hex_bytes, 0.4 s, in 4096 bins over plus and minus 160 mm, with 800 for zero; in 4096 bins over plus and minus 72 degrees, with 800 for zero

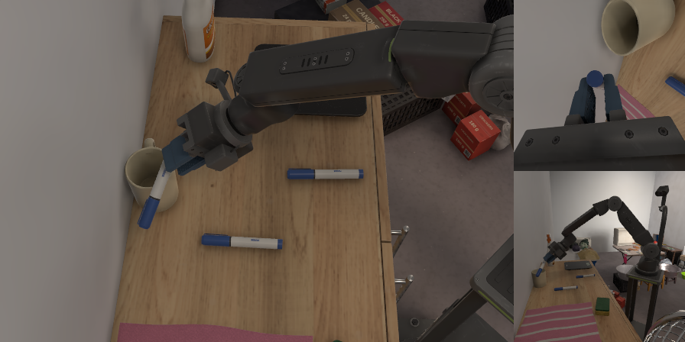R -115 755 446, -77 62 -17, 58 78 21, 15. Camera 931, 0 87 49, 100 0 0

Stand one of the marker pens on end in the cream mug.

9496437927A07F648CFFF
